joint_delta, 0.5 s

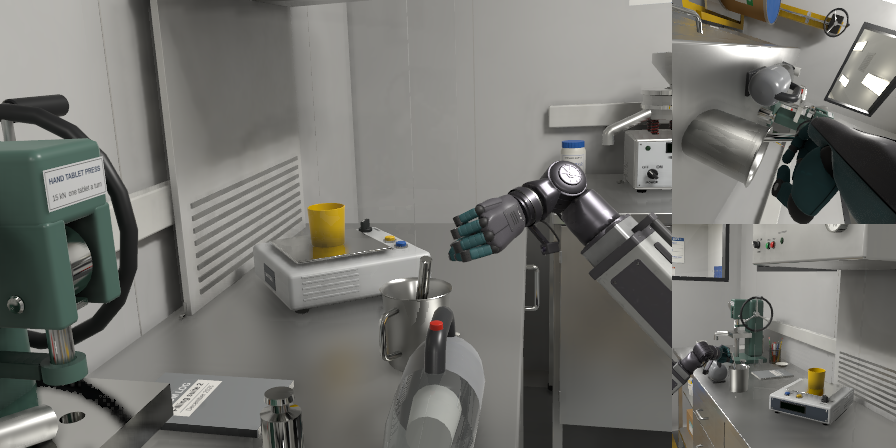R joints 68 134 12 62 -84 -115, 393 -363 1011, 70 -60 -38, 67 74 5, 0, tips 17 39 103, 19 57 104, 6 36 87, -8 31 78, -19 32 70. Torso joints 254. Camera 1062 494 1315, -48 -85 -22, -86 50 -6

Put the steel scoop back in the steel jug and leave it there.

R465501502528454308500t500500500i499500500m500500500r499500500l501500500
